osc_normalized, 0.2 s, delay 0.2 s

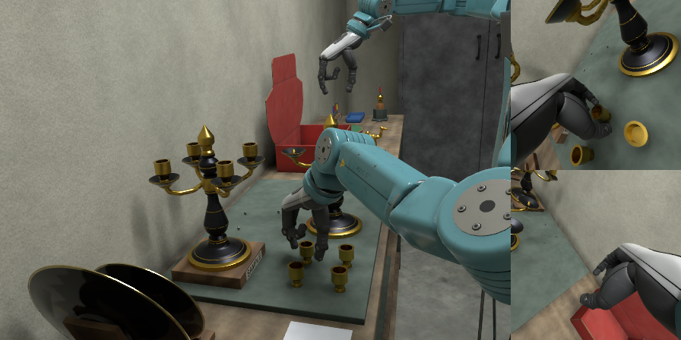R 470 -302 263, 0 0 -100, 95 32 0, 28, tips 15 17 124, 15 76 125, 6 44 74. L 460 138 41, 0 0 -100, -86 52 0, 28, tips 15 -17 124, 16 -76 125, 6 -43 75. Camera 288 810 408, 34 -89 -30, -94 -33 -8

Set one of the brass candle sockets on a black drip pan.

[0.000, 0.000, 0.000, 0.000, 0.000, 0.000, 0.42, 0.000, 0.000, 0.000, 0.000, 0.000, 0.000, 0.000, 0.000, 0.000, 0.000, 0.000, 0.000, 0.000, 0.000, 0.000, 0.56, 0.000, -0.034, -0.002, -0.007, 0.025, 0.000, 0.000, 0.000, 0.000]
